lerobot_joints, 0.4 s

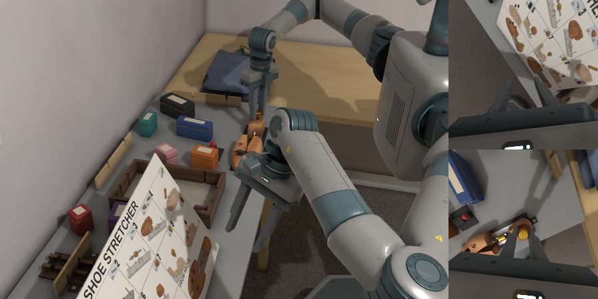R joints 94 78 -101 133 -94 84 105, 411 -397 73, 0 0 -100, -77 -64 0, 29. L joints 85 62 -70 135 82 -100 121, 502 312 192, 30 5 -95, 75 -63 20, 60. Torso joints 673. Base. Camera 582 1069 905, -4 -83 -55, -100 3 2
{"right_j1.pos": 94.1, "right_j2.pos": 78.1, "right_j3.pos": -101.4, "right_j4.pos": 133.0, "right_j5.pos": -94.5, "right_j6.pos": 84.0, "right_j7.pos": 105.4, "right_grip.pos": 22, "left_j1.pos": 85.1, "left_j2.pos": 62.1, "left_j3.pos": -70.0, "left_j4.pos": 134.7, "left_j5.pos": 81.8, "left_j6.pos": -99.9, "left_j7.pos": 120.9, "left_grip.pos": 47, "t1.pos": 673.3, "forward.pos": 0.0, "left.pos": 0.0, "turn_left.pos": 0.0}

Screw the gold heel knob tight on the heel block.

{"right_j1.pos": 93.5, "right_j2.pos": 78.1, "right_j3.pos": -100.6, "right_j4.pos": 133.0, "right_j5.pos": -94.4, "right_j6.pos": 84.2, "right_j7.pos": 102.6, "right_grip.pos": 0, "left_j1.pos": 85.1, "left_j2.pos": 62.1, "left_j3.pos": -70.0, "left_j4.pos": 134.7, "left_j5.pos": 81.8, "left_j6.pos": -99.9, "left_j7.pos": 120.9, "left_grip.pos": 47, "t1.pos": 673.2, "forward.pos": 0.1, "left.pos": 0.0, "turn_left.pos": 0.0}
